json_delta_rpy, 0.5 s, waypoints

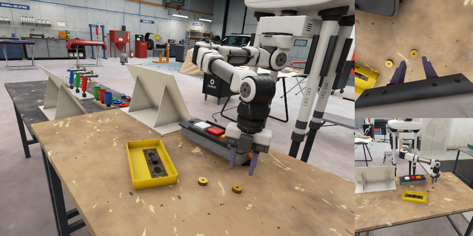R 746 217 80, 0 0 -100, -41 91 0, 42. Base. Camera 1223 463 407, -63 -69 -36, -75 65 6

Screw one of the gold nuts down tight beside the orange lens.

{"arm": {"position": {"x": 0.0, "y": 0.1, "z": -63.7}, "rotation": {"roll": 0.5, "pitch": -0.1, "yaw": -0.4}}, "base": {"forward": 0.0, "left": -0.1, "turn_left": 0.0}}
